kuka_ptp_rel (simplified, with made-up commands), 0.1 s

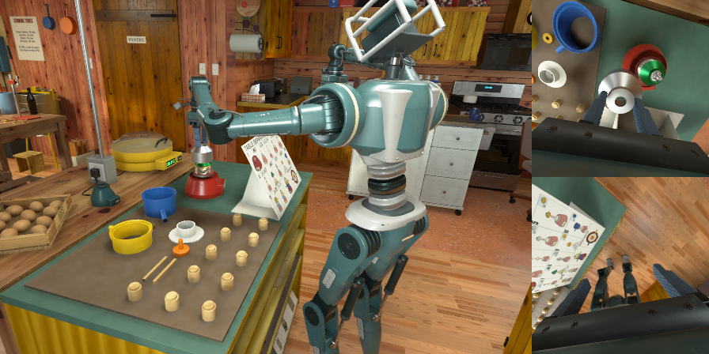R joints 120 37 -93 106 -63 98 -110, 396 -130 376, 0 0 -100, 0 -100 0, 110. L joints 73 56 -55 76 -105 109 55, 514 419 247, 0 0 -100, 63 -77 0, 46. Torso joints 483. Base. Camera -599 882 566, 77 -53 -36, -56 -83 3

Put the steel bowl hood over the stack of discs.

L: PTP_REL {A1 2.35, A2 -4.26, A3 -1.35, A4 -5.91, A5 -1.39, A6 -0.32, A7 -1.49}
L: GRIP(35.9)
